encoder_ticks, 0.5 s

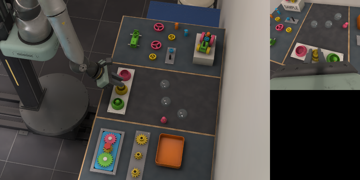R joints 41 30 1 129 -84 -36 -148, 482 -197 71, 65 23 -73, 33 -94 0, 18. Torso joints 495. Base. Camera 758 -1122 1514, -12 52 -84, 98 19 -2
2511,2386,2060,3515,1090,1640,361,18,495,0,0,2048

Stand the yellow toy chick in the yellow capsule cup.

2512,2405,2060,3510,1101,1636,339,12,495,0,0,2048
